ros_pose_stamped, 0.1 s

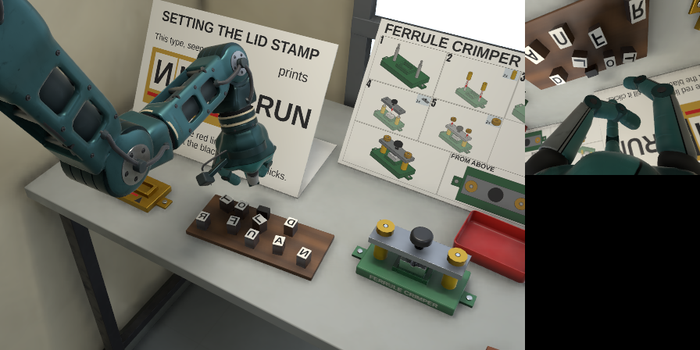R 507 6 83, 28 10 -96, 59 77 25, 40, tips 0 30 107, 24 14 153, -24 14 153. Camera -122 -456 779, 62 43 -66, 56 -83 -1
pose: {position: {x: 0.5065, y: 0.0065, z: 0.0829}, orientation: {x: 0.326, y: 0.933, z: 0.096, w: 0.114}}
gripper: {position: 0.0402}
thumb: {thumb_x: 0.0000, thumb_y: 0.0297, thumb_z: 0.1065}
index: {index_x: 0.0240, index_y: 0.0139, index_z: 0.1530}
middle: {middle_x: -0.0240, middle_y: 0.0139, middle_z: 0.1530}

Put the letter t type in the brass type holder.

pose: {position: {x: 0.4912, y: 0.0238, z: 0.0816}, orientation: {x: 0.169, y: 0.976, z: 0.128, w: 0.057}}
gripper: {position: 0.0397}
thumb: {thumb_x: 0.0000, thumb_y: 0.0298, thumb_z: 0.1065}
index: {index_x: 0.0238, index_y: 0.0136, index_z: 0.1529}
middle: {middle_x: -0.0238, middle_y: 0.0136, middle_z: 0.1529}
